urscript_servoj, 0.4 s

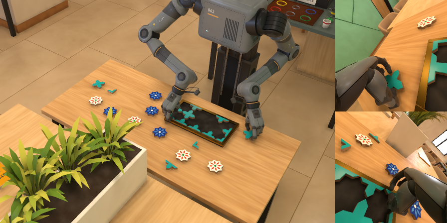R joints 27 41 -77 114 0 -81 93, 435 -59 24, -4 -3 -100, 99 -12 -4, 0, tips 17 35 108, 25 55 109, 6 45 64, -13 42 58. L joints -46 14 -22 125 -38 -67 78, 280 309 11, 0 0 -100, -59 -81 0, 26, tips 17 -17 108, 27 -76 109, 6 -44 75, -13 -40 66. Torso joints 737. Base. Camera 1612 747 1364, -60 -43 -67, -60 80 3
servoj([0.4799, 0.7074, -1.3523, 1.9840, -0.0057, -1.4113, 1.6165]) # right
rq_move(255) # right
set_thumb([0.017, 0.035, 0.108]) # right
set_index([0.025, 0.055, 0.109]) # right
set_middle([0.006, 0.045, 0.064]) # right
set_ring([-0.013, 0.042, 0.058]) # right
servoj([-0.8045, 0.2428, -0.3761, 2.1898, -0.6622, -1.1615, 1.3700]) # left
rq_move(185) # left
set_thumb([0.017, -0.017, 0.108]) # left
set_index([0.027, -0.076, 0.109]) # left
set_middle([0.006, -0.044, 0.075]) # left
set_ring([-0.013, -0.040, 0.066]) # left
set_torso([0.737])
set_base([0.000, 0.000, 0.0000])

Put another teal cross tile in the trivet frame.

servoj([0.4764, 0.7064, -1.3536, 1.9637, -0.0105, -1.3906, 1.6184]) # right
set_thumb([0.018, 0.039, 0.106]) # right
set_index([0.025, 0.051, 0.106]) # right
servoj([-0.8003, 0.2401, -0.3754, 2.1697, -0.6666, -1.1483, 1.3795]) # left
rq_move(186) # left
set_thumb([0.017, -0.017, 0.109]) # left
set_index([0.026, -0.075, 0.109]) # left
set_ring([-0.013, -0.040, 0.067]) # left
set_base([0.000, 0.000, 0.0003])
